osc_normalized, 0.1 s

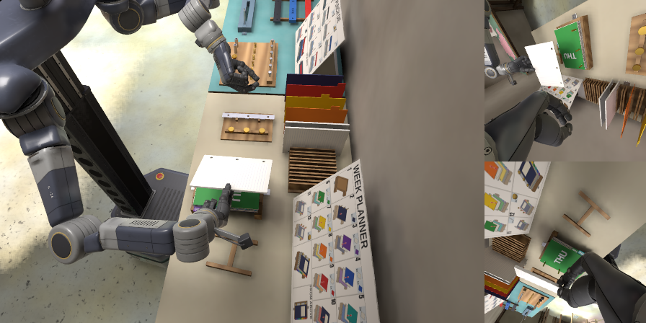R 521 -183 233, -4 99 -15, -4 -15 -99, 0, tips 14 36 125, 23 49 125, 5 52 124, -10 42 56, -22 42 51. L 512 132 336, 89 22 -40, 1 86 50, 2, tips 16 -40 123, 23 -58 124, 6 -57 124, -10 -41 65, -21 -39 58. Base. Camera 694 -528 956, -19 52 -84, 96 28 -5

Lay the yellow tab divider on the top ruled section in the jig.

[-0.047, 0.008, -0.130, 0.047, -0.006, 0.039, 1.00, 0.000, 0.000, 0.000, 0.000, 0.000, 0.000, 0.000, 0.000, 0.000, 0.000, 0.000, 0.000, 0.000, 0.000, 0.000, 0.058, 0.099, -0.049, -0.101, 0.039, 0.043, 0.80, 0.000, 0.000, 0.000, 0.000, 0.000, 0.000, 0.000, 0.000, 0.000, 0.000, 0.000, 0.000, 0.000, 0.000, 0.000, 0.000, 0.000, 0.000]
